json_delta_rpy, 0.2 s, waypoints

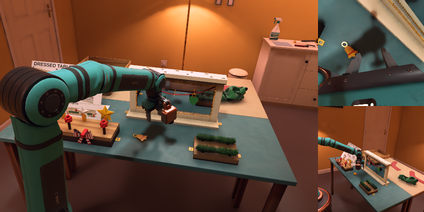R 657 -193 109, 24 0 -97, 77 -61 19, 58. Base. Camera -316 -377 739, 85 14 -50, 19 -98 5

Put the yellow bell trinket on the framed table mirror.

{"arm": {"position": {"x": -16.9, "y": 26.6, "z": -10.1}, "rotation": {"roll": -4.8, "pitch": 7.2, "yaw": 5.7}}, "base": {"forward": -0.1, "left": 0.0, "turn_left": 0.0}}
